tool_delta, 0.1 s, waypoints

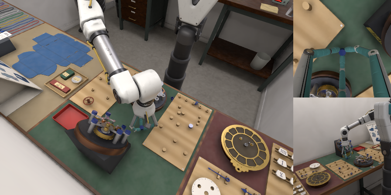R 30 661 336, 1 100 0, -94 0 35, 15, tips 0 -13 199, 12 7 199, -12 8 200. Camera 1547, 6 79 61, 100 -8 0

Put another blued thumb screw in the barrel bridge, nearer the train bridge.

R492503484500500487485t500511497i486492494m515491494
